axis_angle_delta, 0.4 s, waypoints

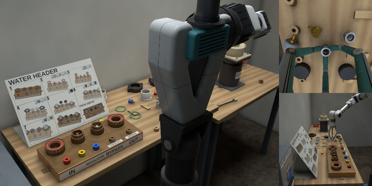R 427 -429 30, 0 0 -100, 87 -49 0, 23, tips 0 -16 199, 16 9 200, -16 9 199. Base. Camera -439 560 787, 67 -58 -47, -65 -76 1

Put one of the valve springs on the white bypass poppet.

position: 0.0 0.0 4.0; rotation: 0.55 -0.26 0.79 0.9; gripper: 0.8; thumb: 0.0 0.5 -0.1; index: -0.6 -0.4 -0.2; middle: 0.5 -0.3 -0.1
base: 0.0 0.0 0.0
